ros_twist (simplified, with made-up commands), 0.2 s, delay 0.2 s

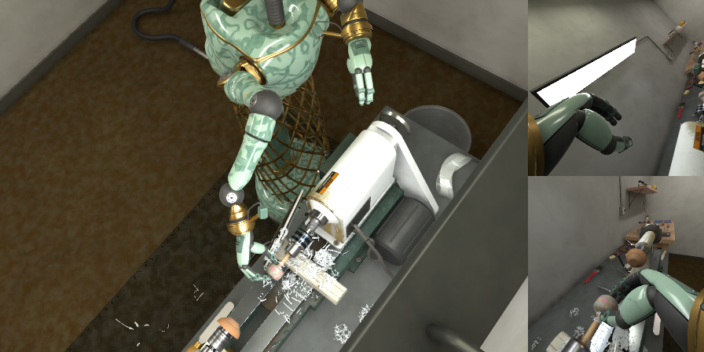R 459 -472 1139, 69 23 -69, 20 -97 -13, 22, tips 13 20 105, 18 55 106, 4 55 105. L 404 -91 1367, 42 -38 -82, -70 45 -56, 30, tips 12 -18 104, 17 -61 105, 4 -61 105. Camera 756 -564 2282, -38 20 -90, 71 69 -14

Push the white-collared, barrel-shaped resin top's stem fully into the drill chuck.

right_twist: {linear: {x: -0.005, y: 0.040, z: -0.001}, angular: {x: 0.00, y: 0.00, z: 0.00}}
right_gripper: {position: 0.007}
right_thumb: {thumb_x: 0.000, thumb_y: 0.000, thumb_z: 0.000}
right_index: {index_x: 0.000, index_y: 0.000, index_z: 0.000}
right_middle: {middle_x: 0.000, middle_y: 0.000, middle_z: 0.000}
left_twist: {linear: {x: 0.000, y: -0.006, z: 0.000}, angular: {x: 0.00, y: 0.00, z: 0.00}}
left_gripper: {position: 0.030}
left_thumb: {thumb_x: 0.000, thumb_y: 0.000, thumb_z: 0.000}
left_index: {index_x: 0.000, index_y: 0.000, index_z: 0.000}
left_middle: {middle_x: 0.000, middle_y: 0.000, middle_z: 0.000}
